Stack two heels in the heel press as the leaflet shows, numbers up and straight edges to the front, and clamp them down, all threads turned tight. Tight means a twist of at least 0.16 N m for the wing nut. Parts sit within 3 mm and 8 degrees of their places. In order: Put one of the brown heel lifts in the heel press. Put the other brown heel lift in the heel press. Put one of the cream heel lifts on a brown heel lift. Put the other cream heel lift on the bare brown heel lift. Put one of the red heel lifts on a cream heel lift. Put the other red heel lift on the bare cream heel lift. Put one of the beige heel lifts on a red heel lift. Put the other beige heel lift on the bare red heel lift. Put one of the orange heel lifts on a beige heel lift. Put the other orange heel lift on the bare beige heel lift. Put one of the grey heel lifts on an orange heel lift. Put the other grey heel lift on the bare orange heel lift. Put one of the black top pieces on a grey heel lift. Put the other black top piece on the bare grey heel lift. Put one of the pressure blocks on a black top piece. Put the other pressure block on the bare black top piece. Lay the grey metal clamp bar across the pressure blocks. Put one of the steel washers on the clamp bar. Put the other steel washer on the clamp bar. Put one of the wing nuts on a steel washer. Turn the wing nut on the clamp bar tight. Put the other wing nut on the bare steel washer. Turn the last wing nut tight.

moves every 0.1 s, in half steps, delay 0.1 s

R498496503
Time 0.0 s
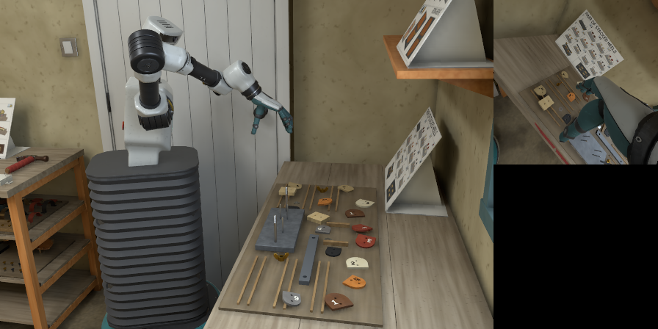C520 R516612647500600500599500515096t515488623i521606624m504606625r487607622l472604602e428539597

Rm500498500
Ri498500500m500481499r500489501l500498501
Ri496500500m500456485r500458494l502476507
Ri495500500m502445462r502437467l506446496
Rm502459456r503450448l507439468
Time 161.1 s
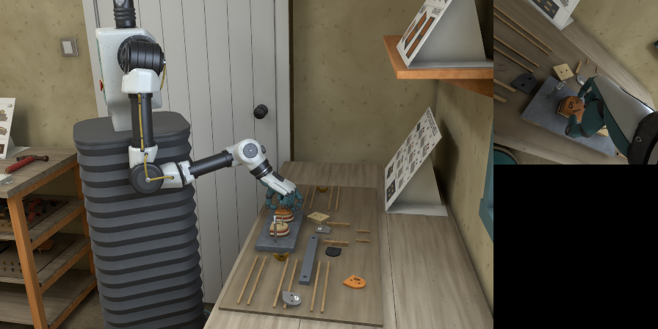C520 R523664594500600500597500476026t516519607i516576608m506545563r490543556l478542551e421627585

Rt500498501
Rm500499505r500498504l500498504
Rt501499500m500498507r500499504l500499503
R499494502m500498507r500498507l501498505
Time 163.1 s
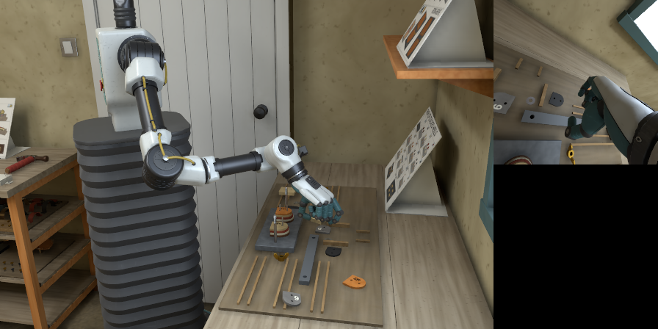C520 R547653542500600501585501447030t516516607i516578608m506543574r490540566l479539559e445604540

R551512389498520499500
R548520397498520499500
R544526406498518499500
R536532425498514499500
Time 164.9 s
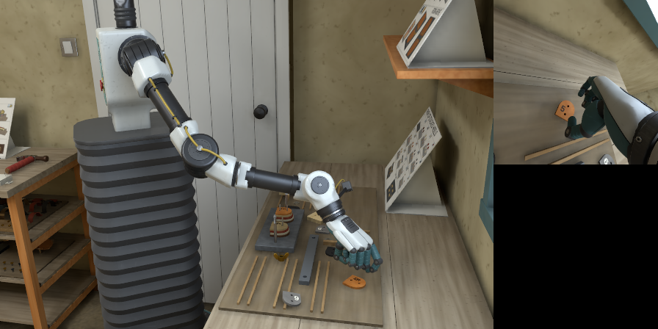C520 R561665510500600500573500431030t516516607i516578608m506543574r490540566l479539559e466602551

hold
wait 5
R498510503
R498524503
R498534503
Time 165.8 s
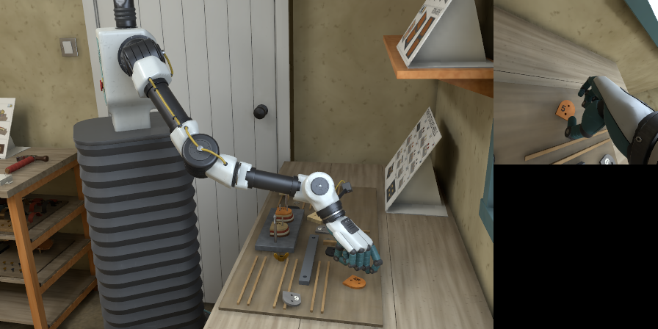C520 R561667510500600500573500431030t516516607i516578608m506543574r490540566l479539559e467602551

R497534500
R497528500
R496520502
R496510502
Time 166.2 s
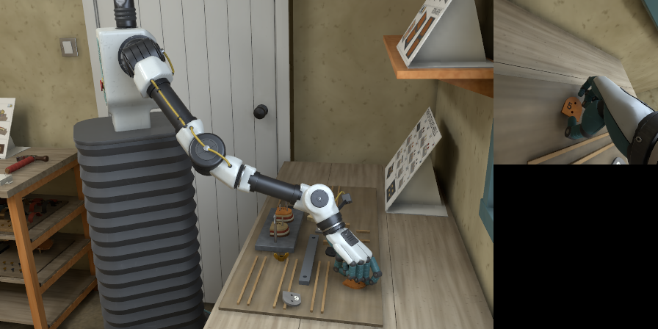C520 R561674510500600500573500431030t516516607i516578608m506543574r490540566l479539559e471603556

R498502503
hold
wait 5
R496494502
hold
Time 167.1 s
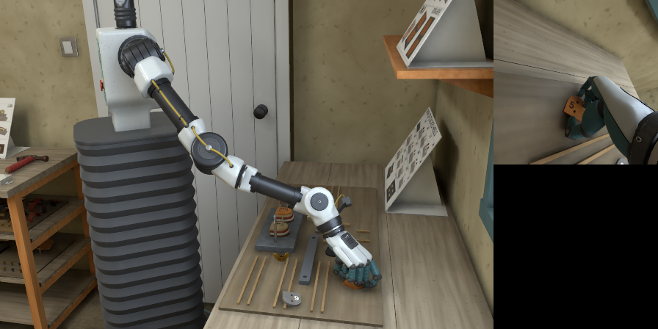C520 R561676510500600500573500431030t516516607i516578608m506543574r490540566l479539559e472603558

hold
hold
Rt500504499i500495500
hold
Rt500505499i500495500
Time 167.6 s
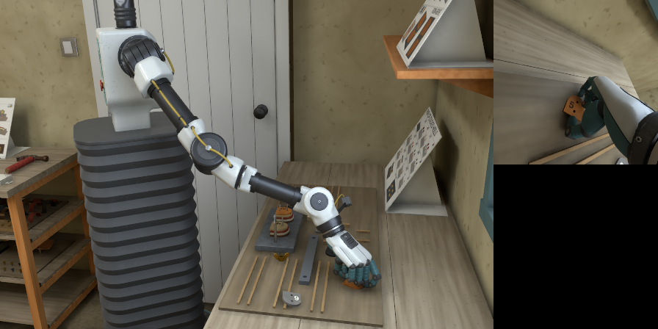C520 R561676510500600500573500431027t516518607i516576608m506543574r490540566l479539559e472603557

Rt500501500i500499500
Rt500503499i500497499m500500499r500500499l500501499
Rt500505499i501495498m500500497r500500497l500500497
Rl501500497
Rm500500497r500500497l501500497
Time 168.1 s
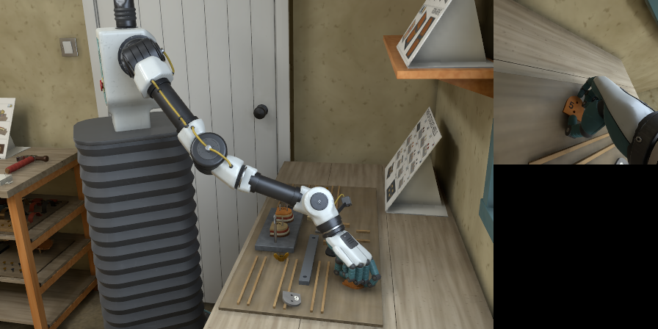C520 R561676510500600500573500431026t516518607i516575608m506543572r490540564l479539558e472603557

Rm500500497r500500497l501501497
Rm500500497r500500497
hold
Rm500500497r500500497l500500498
hold
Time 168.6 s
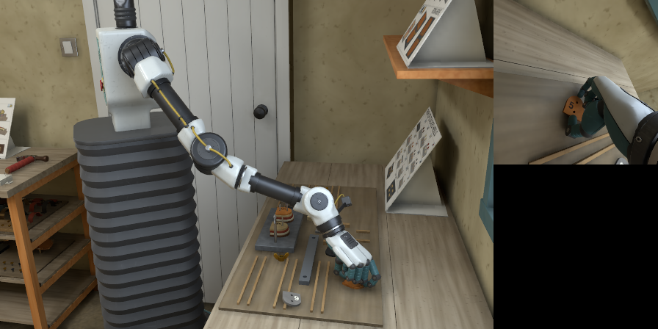C520 R561676510500600500573500431026t516518607i516575607m506543568r490540560l479540554e472603557

hold
R496490502t501505499m500500497r499501498l500501499
R496486502
R497482500
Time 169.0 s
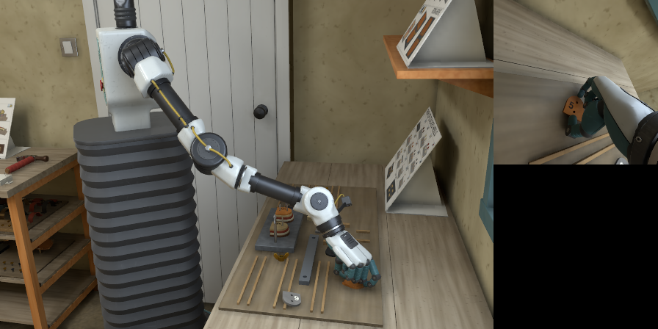C520 R561675510500600500573500431026t516518607i516575607m506544565r490541558l479540552e471603557

R499478502m500501499r500501499l500501499
R496466502
R494452505
R488434514500498500500m500501500r500501499
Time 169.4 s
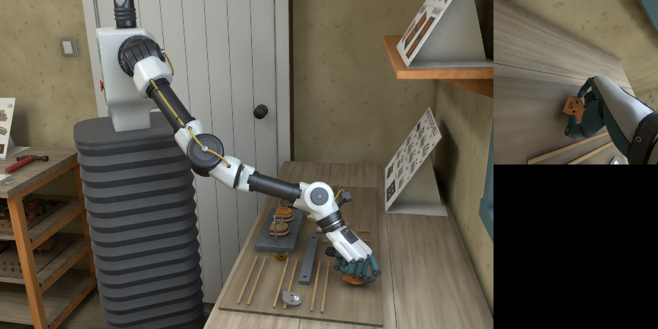C520 R561671510500600500573500431026t517518607i517575607m506544563r490542557l478541551e469603554

R479422527501494498500
R466422545500488500500
R458428561502486501500
R448436574502482501500
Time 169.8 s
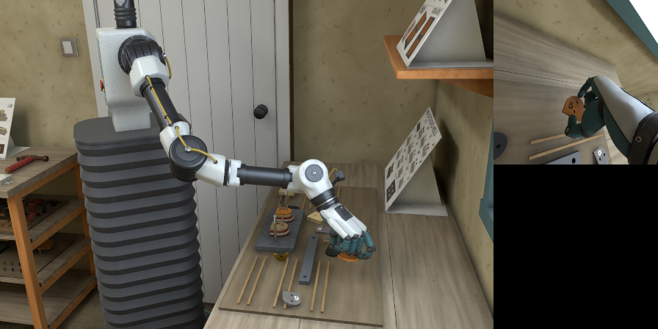C520 R557657515501600499575499434027t517518607i517575607m506545563r490542556l478542551e457601542

R438448588502478501500
R429462602502476501500
R426476609502476501500
R426488609502474501500
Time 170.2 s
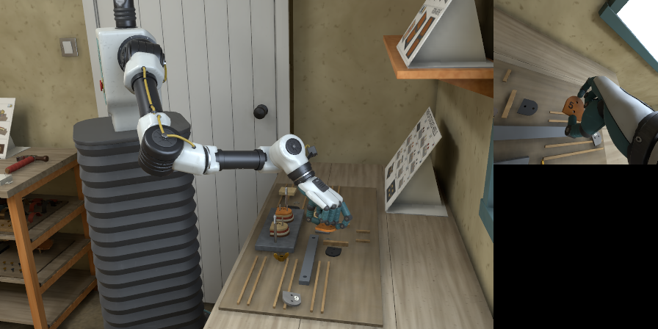C520 R543646535501600499585499448027t517518607i517575607m506545563r490542556l478542551e442585525

R426496609502474501500
R427502608502474501500
R433510602502476501500
R441520591502478501500
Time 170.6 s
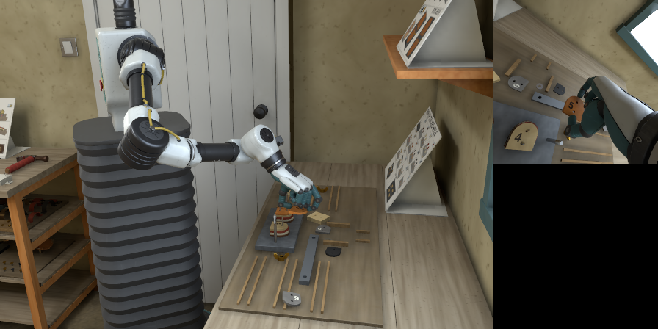C520 R529645555501600500593499462027t517518607i517575607m506545563r490542556l478542551e436586524

R454530573502482501500
R467536550499488502500
R483536527
R495530514500498500500
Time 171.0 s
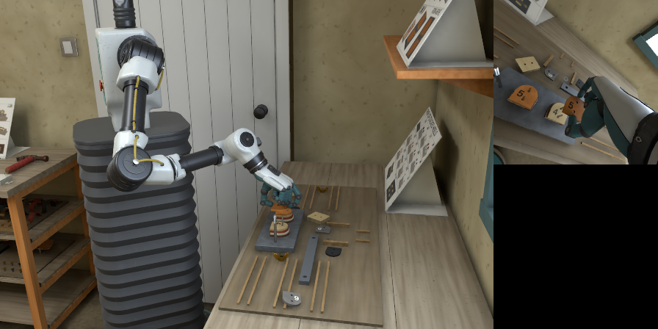C520 R518651570500600500597500475027t517518607i517575607m506545563r490542556l478542551e422607540

hold
hold
hold
hold
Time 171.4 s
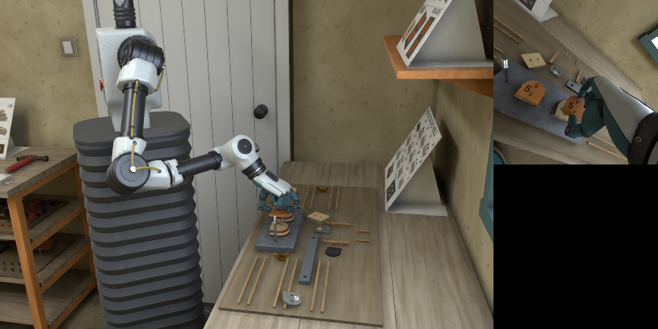C520 R518655572500600500597500476027t517518607i517575607m506545563r490542556l478542551e419611545

R500498503
hold
R503500502
R503502502
R503500502
hold
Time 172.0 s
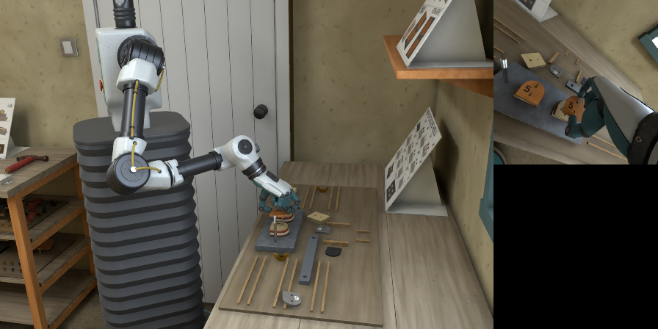C520 R518656571500600500597500476027t517518607i517575607m506545563r490542556l478542551e420611546

hold
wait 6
R500500503500498500500
R499500502500496500500
R499504502
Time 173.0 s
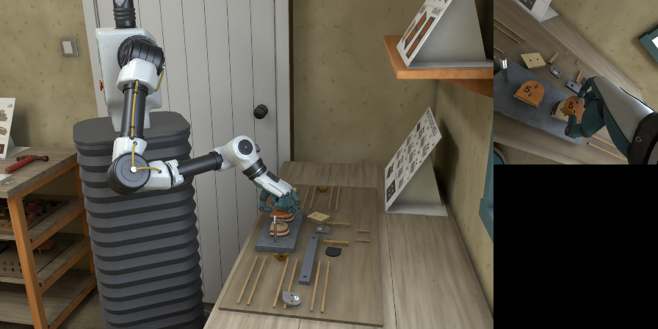C520 R518656572500600500597500476027t517518607i517575607m506545563r490542556l478542551e420611546

R500506503
R500508503
R500508503
R500508503
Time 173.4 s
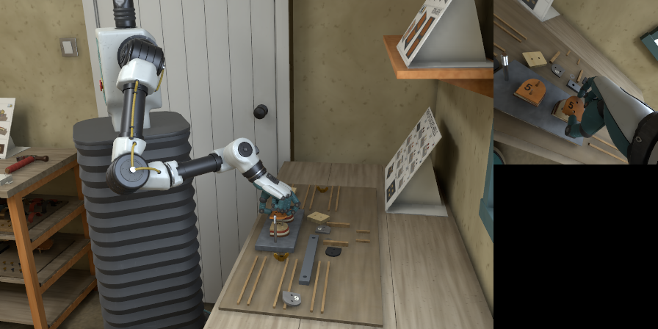C520 R518658571500600500597500477027t517518607i517575607m506545563r490542556l478542551e419611546

R500510503
R500512503
R500516503
R500516503
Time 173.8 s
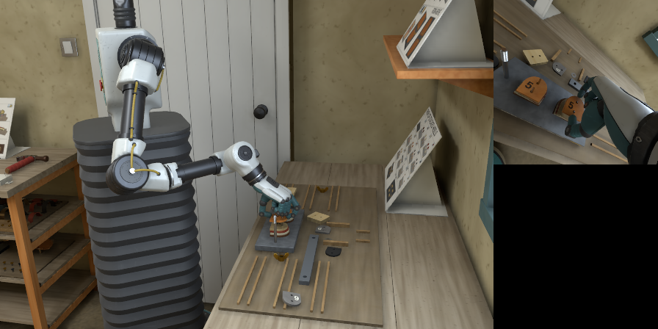C520 R518660571500600500597500477027t517518607i517575607m506545563r490542556l478542551e418612548

R500516503
R502512501
R502506501
R500502503
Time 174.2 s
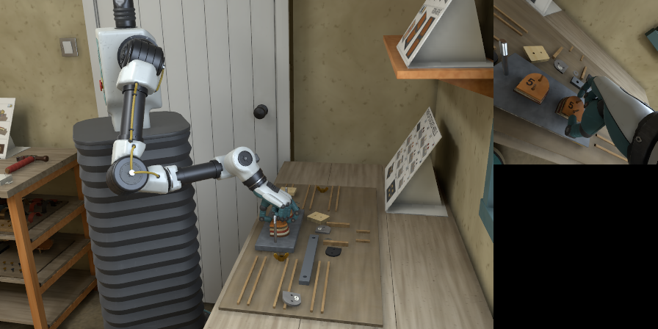C520 R518664571500600500597500477027t517518607i517575607m506545563r490542556l478542551e418614550

hold
hold
hold
Rt500503499i500498500
R500496503t500500499i500499500
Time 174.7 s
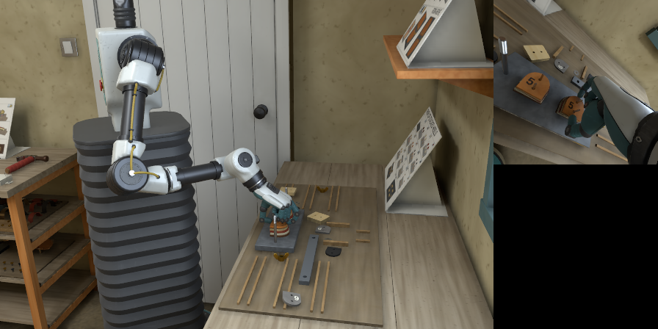C520 R518664571500600500597500477027t517518607i517575607m506545563r490542556l478542551e417614551

Rt499498501i500502500
Rt499497501i500503500
Rt500498501m500500501r500500501l500500501
Rt500499500m500499505r500500503l500499503
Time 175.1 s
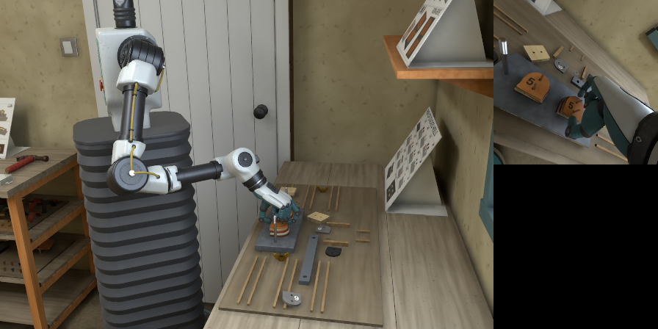C520 R518664572500600500597500477030t516516608i516577608m506545563r490542556l478542551e417614551

Rm500500506r500499503
Rm500500506r500498507l501498505
Rm500500505l500499503
R500494503m500499505r500500504l500500503
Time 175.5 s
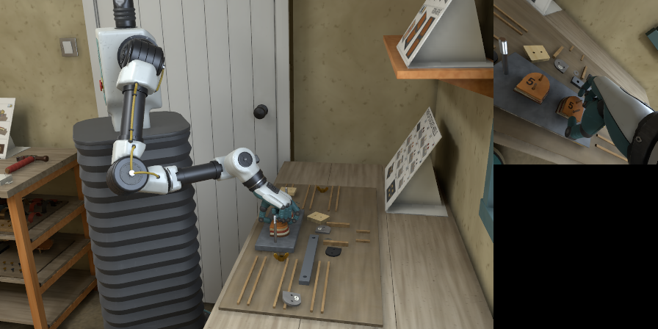C520 R518664572500600500597500477031t516516607i516578608m506545570r490541562l479540555e417614551

R500488503r500500502l500500502
R499484502r500500502
R500472500l500500502
R501456498
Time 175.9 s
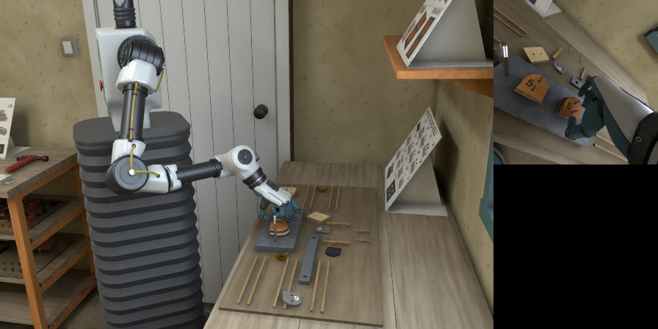C520 R518662571500600500597500477030t516516607i516578608m506544574r490540565l478540558e418613549

R509440484499508502500l501500501
R517434458496520502500
R526444428494532505500
R533460401491544506500
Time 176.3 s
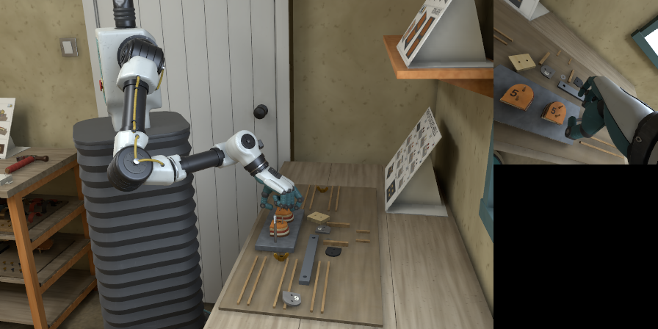C520 R520650565499600499595500468030t516516607i516578608m506544574r490540566l479540559e423605538

R533476384491554506500
R529488379493558507500
R522494374493562507500
R515498374493564507500
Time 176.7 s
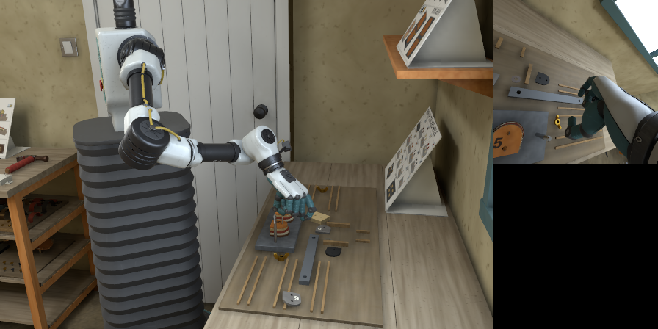C520 R526646540493600495575502434030t516516607i516578608m506544574r490540566l479540559e438584523

R507504371493566510500
R501512369495568511500
R492524379496564509500
R485538392497560508500
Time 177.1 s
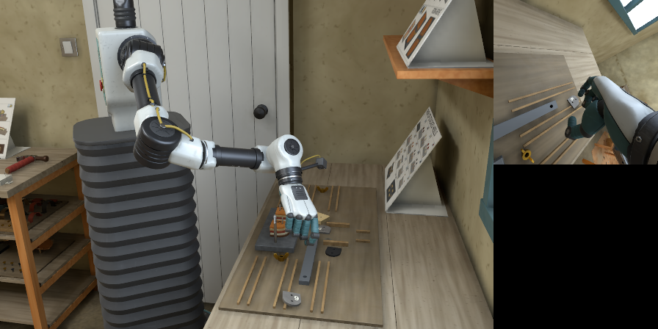C520 R527649508483599498529503404030t516516607i516578608m506544574r490540566l479540559e447587527

R480548413499552509500
R479554436500542507500
R483552461499528504500
R490546483498514503500
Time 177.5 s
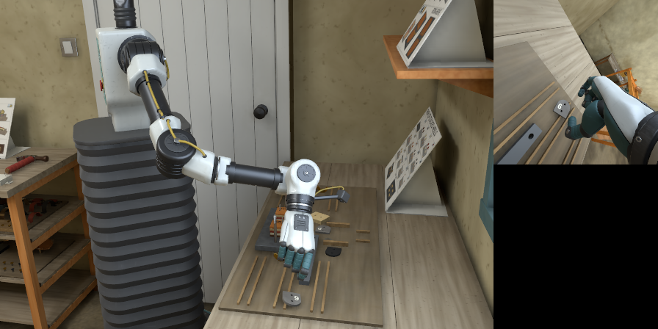C520 R523658494479598505499505400030t516516607i516578608m506544574r490540566l479540559e453595535

R494534498499506502500
hold
hold
hold
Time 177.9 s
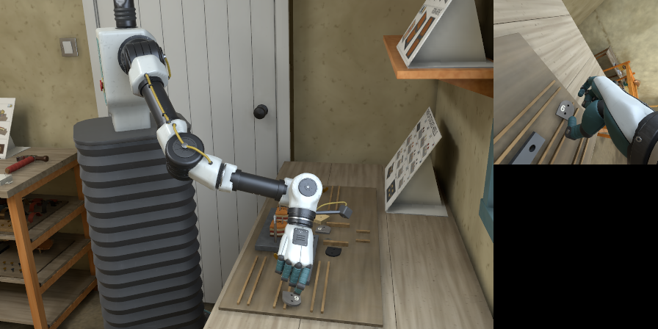C520 R522664492478597506495504400030t516516607i516578608m506544574r490540566l479540559e458599541

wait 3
R497496500
R497494500
hold
hold
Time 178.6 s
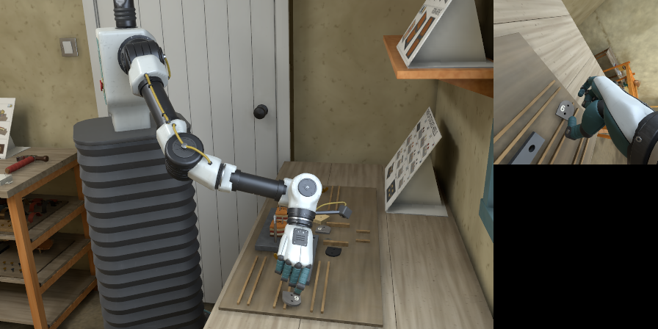C520 R522664492478597505495504400030t516516607i516578608m506544574r490540566l479540559e457599541

hold
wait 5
R494518505498498499500
R488540506496496499500
R488546506
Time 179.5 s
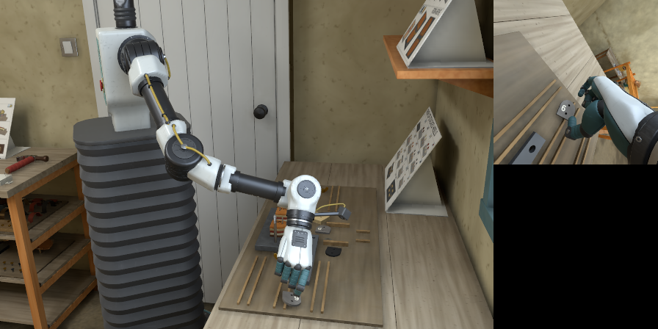C520 R522667493478597504496504400030t516516607i516578608m506544574r490540566l479540559e457599541

R492534504
R493518503
R496508502
hold
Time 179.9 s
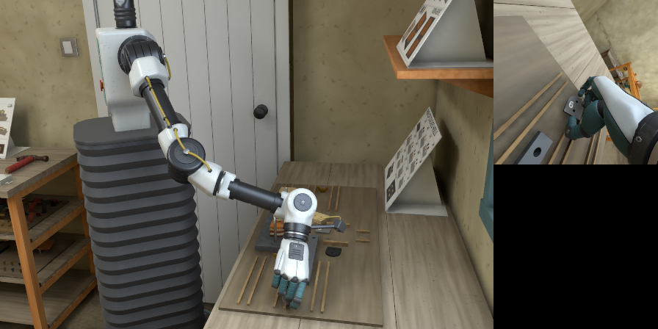C520 R520674493478597503497503400030t516516607i516578608m506544574r490540566l479540559e458603545

R499496502
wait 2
Rt500504499i500495500
hold
Ri500495500
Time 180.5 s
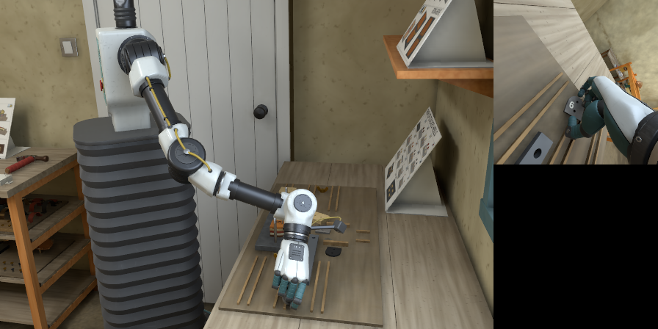C520 R520674493478598503497502400027t516518607i516575608m506544574r490540566l479540559e458603546

Ri500499500
Rt500502499i500498499
Rt501504499i501496498m500500497r500500497l500500498
hold
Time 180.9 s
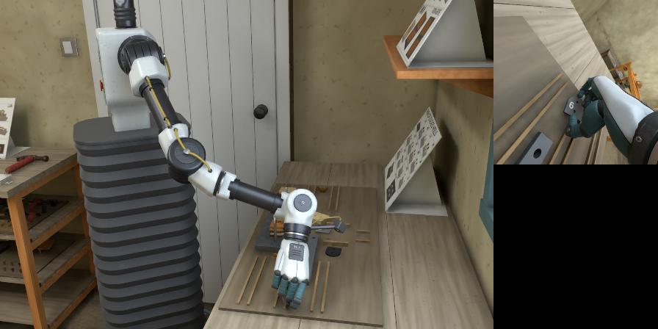C520 R520674493478598503497502400025t516519606i516574608m506544573r490540565l479540559e458603546

Rt500505499i501494498m500500497r500500497l500500497
Rm500500497r500500497
Rm500500497r500500497l501501498
Rm500500497r500500497l501501498
hold
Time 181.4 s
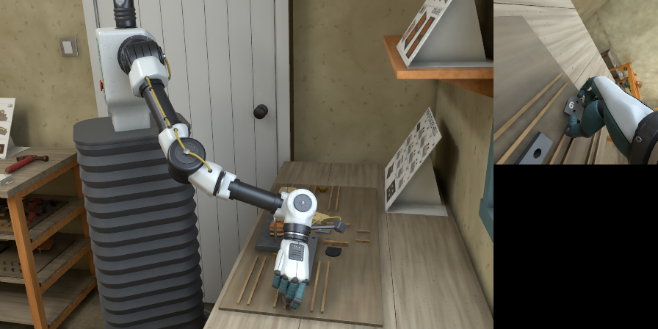C520 R520674493478598503497503400025t516519607i517574607m506544569r490540561l479540556e458603546

Rm500500497r500501497l500500498
hold
Rm500500497r500501498l500500498
R498492503
R498490503m500501498r499501498l500501498
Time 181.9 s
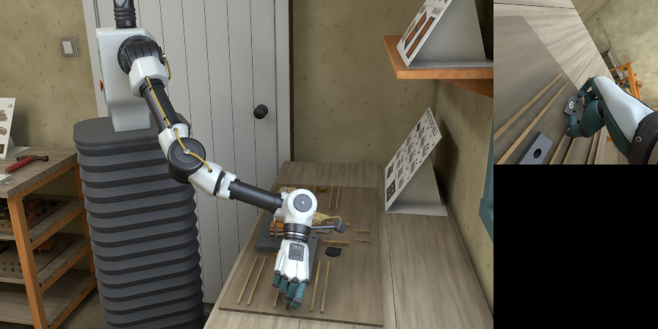C520 R520674493478598503497503400025t516519607i517574607m506544565r491541558l479541553e458603546

R499486502
R499482502
R499472502
R498460503
